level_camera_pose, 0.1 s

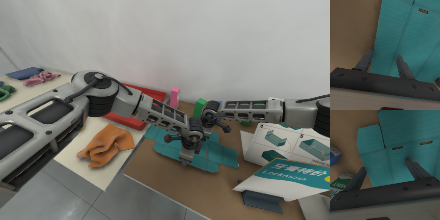R 203 491 370, 6 99 15, -35 16 -92, 100. L 97 486 253, 3 100 9, 35 -9 93, 61. Base. Head 0 40. Camera 1316, 0 64 77, 100 0 0
R551623343506599515465516408100 L524622313503600509535491593061 B500500500 E500500

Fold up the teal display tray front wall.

R549623340508597521467523408098 L525618316506598516533483593058
